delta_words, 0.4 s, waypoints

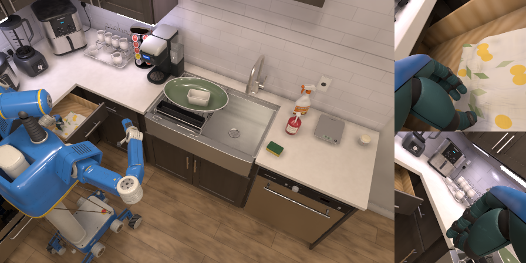R -370 1347 1046, -16 91 39, -34 -42 84, 0, tips 10 44 120, 23 46 124, 3 52 126. L -923 1645 1291, 0 100 0, 19 0 -98, 31, tips 15 -27 124, 21 -73 126, 4 -72 126. Base. Camera 2468, 2 79 61, 100 -3 0

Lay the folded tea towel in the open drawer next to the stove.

R right 0t499499500i500500500m500499499 L right 50 up 90 away 14 cw 24 tipleft 5 open 7t500506500i500500500m500498500
